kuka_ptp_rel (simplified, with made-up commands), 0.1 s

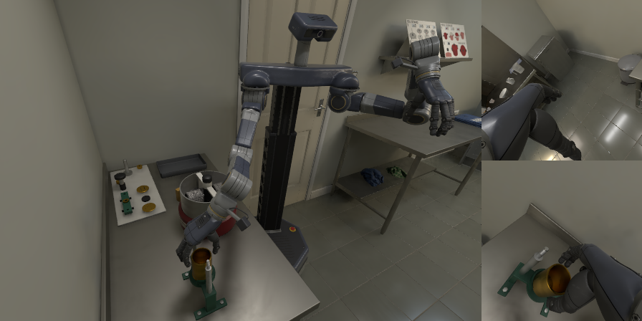R joints 19 59 -13 43 -20 -82 59, 654 -444 165, 0 0 -100, 34 -94 0, 68, tips 15 5 124, 24 88 125, 6 88 125, -10 41 66, -21 39 60. L joints 47 95 -39 94 70 -113 35, 488 253 498, 0 0 -100, -100 0 0, 96, tips 15 12 123, 21 -106 124, 4 -106 125, -13 -107 122, -28 -104 102. Torso joints 648. Base. Camera 1101 -406 734, -86 12 -49, 12 99 4

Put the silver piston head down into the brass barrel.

R: PTP_REL {A1 0.53, A2 1.07, A3 -0.56, A4 0.72, A5 0.53, A6 -1.83, A7 -0.25}
R: GRIP(67.8)
L: PTP_REL {A1 0.02, A2 -0.10, A3 -0.05, A4 0.11, A5 -0.04, A6 0.04, A7 0.03}
